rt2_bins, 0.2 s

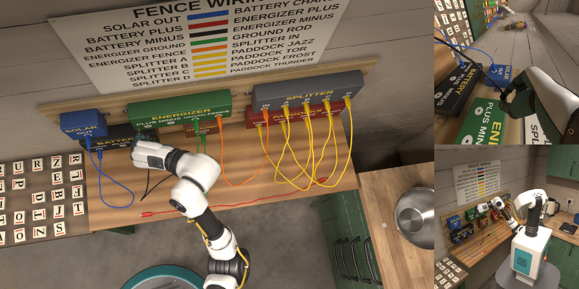R 576 -236 316, 80 8 -59, 2 99 17, 2, tips 15 35 124, 16 59 125, 7 45 63, -10 43 56, -22 42 50. Base. Camera 244 -340 1293, 26 -8 -96, -29 -96 0

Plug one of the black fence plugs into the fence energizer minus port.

0 125 105 107 126 132 104 255 128 128 128 128 128 128 128 128 128 128 128 128 128 128 128 128 128 128
